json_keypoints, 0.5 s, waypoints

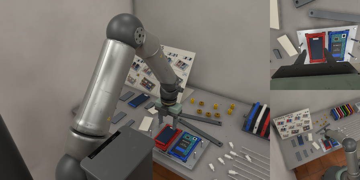R 53 -480 77, 0 2 -100, -100 0 0, 60. Camera -318 177 757, 54 -64 -55, -79 -62 -5
{"arm": {"points": [53.8, -482.0, 196.8, 93.4, -480.0, 76.7, 13.3, -479.7, 77.0]}}

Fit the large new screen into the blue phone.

{"arm": {"points": [218.2, -578.6, 187.9, 267.0, -581.1, 67.8, 169.0, -575.0, 68.0]}}
